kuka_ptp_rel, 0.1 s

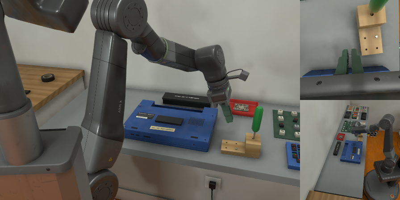R joints 42 29 88 -21 57 78, 346 -433 909, -11 -31 -94, -94 33 0, 6. Torso joints 326. Base. Camera -486 -192 1438, 88 3 -47, 0 -100 -5

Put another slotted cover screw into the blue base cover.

PTP_REL {A1 -2.08, A2 0.72, A3 -1.83, A4 0.10, A5 1.72, A6 1.57}
GRIP(6.4)
